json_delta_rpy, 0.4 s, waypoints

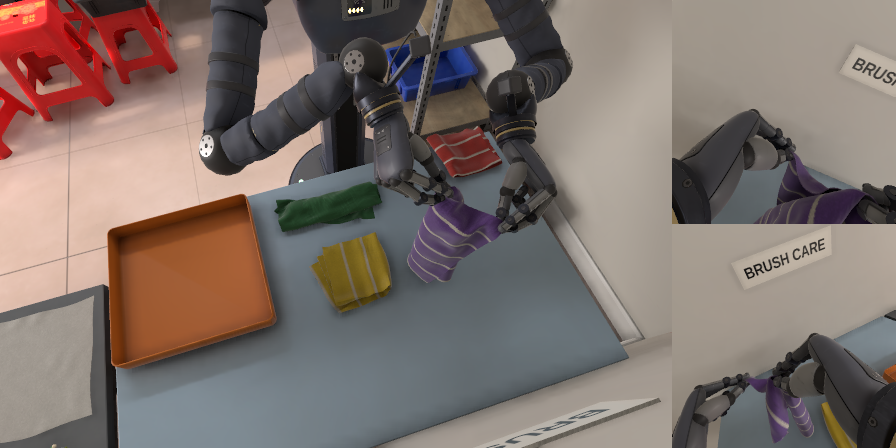R 569 -36 337, 49 64 -60, 80 -60 2, 0, tips 15 38 126, 24 50 126, 7 51 127, -10 43 56, -22 42 51. L 632 54 289, 54 -68 -50, -82 -55 -13, 0, tips 15 -42 125, 24 -50 126, 7 -48 126, -10 -43 56, -22 -42 51. Base. Camera 829 -262 847, -44 10 -89, 28 96 -3

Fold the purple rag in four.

{"right": {"position": {"x": -10.2, "y": 6.1, "z": -15.3}, "rotation": {"roll": 7.7, "pitch": -1.8, "yaw": 10.2}, "thumb": {"thumb_x": 1.7, "thumb_y": 18.4, "thumb_z": -6.6}, "index": {"index_x": -2.9, "index_y": -8.5, "index_z": -3.0}, "middle": {"middle_x": -1.6, "middle_y": -9.0, "middle_z": -4.7}, "ring": {"ring_x": -0.5, "ring_y": -0.4, "ring_z": 0.3}, "little": {"little_x": 0.4, "little_y": 0.0, "little_z": 0.1}}, "left": {"position": {"x": -10.7, "y": 16.1, "z": 28.3}, "rotation": {"roll": 6.6, "pitch": -0.2, "yaw": -3.7}, "thumb": {"thumb_x": 1.3, "thumb_y": -18.1, "thumb_z": -6.4}, "index": {"index_x": -3.4, "index_y": 9.4, "index_z": -3.8}, "middle": {"middle_x": -1.9, "middle_y": 8.4, "middle_z": -4.5}, "ring": {"ring_x": -0.2, "ring_y": -0.2, "ring_z": -0.4}, "little": {"little_x": 0.4, "little_y": 0.0, "little_z": 0.1}}}
